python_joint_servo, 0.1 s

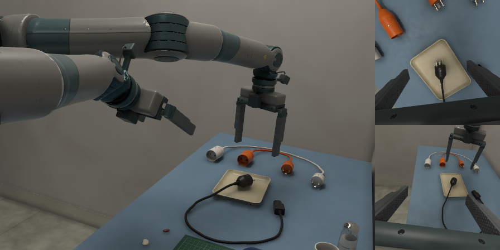R joints 95 6 -97 107 -125 32 45, 513 301 1052, 16 83 -53, 98 -19 0, 128. L joints 98 8 108 55 73 79 3, 684 606 930, 0 0 -100, 90 -44 1, 128. Torso joints 685. Camera 857 -525 1330, -31 90 -30, 93 35 7
right.servo_j([1.655, 0.099, -1.686, 1.873, -2.175, 0.561, 0.787])
right.gripper.move(0.128)
left.servo_j([1.705, 0.141, 1.879, 0.966, 1.280, 1.380, 0.052])
left.gripper.move(0.128)
torso.move(0.685)

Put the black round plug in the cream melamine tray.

left.servo_j([1.724, 0.163, 1.863, 0.927, 1.263, 1.412, 0.067])
